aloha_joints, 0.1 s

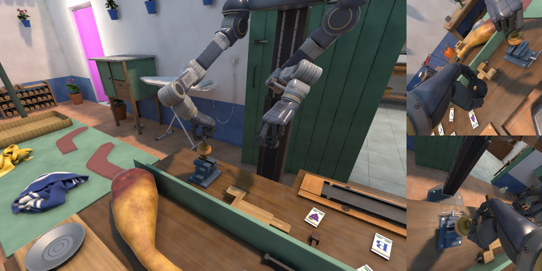R joints 16 55 -59 46 75 -107 -124, 476 -118 188, 0 0 -100, -87 50 0, 5, tips 18 32 106, 18 60 108, 6 45 63, -10 43 56, -22 42 51. L joints -89 38 105 117 -10 -78 -49, 415 118 233, 0 0 -100, -94 34 0, 52, tips 15 -13 124, 24 -79 126, 6 -80 125, -10 -43 56, -22 -42 51. Torso joints 771. Base. Camera 996 284 555, -70 -55 -46, -60 80 -4
[-1.558, 0.658, 1.827, 2.049, -0.166, -1.361, -0.848, 0.54, 0.015, -0.013, 0.124, 0.024, -0.079, 0.126, 0.006, -0.080, 0.125, -0.010, -0.043, 0.056, -0.022, -0.042, 0.051, 0.271, 0.960, -1.025, 0.804, 1.302, -1.860, -2.170, 0.05, 0.018, 0.032, 0.106, 0.018, 0.060, 0.108, 0.006, 0.045, 0.063, -0.010, 0.043, 0.056, -0.022, 0.042, 0.051, 0.771, 0.000, 0.000, 0.000]

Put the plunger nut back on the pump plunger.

[-1.556, 0.658, 1.825, 2.048, -0.166, -1.362, -0.848, 0.38, 0.016, -0.025, 0.123, 0.023, -0.074, 0.125, 0.006, -0.074, 0.124, -0.010, -0.043, 0.056, -0.022, -0.042, 0.051, 0.261, 0.952, -1.027, 0.774, 1.293, -1.838, -2.194, 0.00, 0.018, 0.035, 0.104, 0.019, 0.054, 0.106, 0.006, 0.045, 0.063, -0.010, 0.044, 0.056, -0.022, 0.042, 0.051, 0.771, 0.000, 0.000, 0.000]
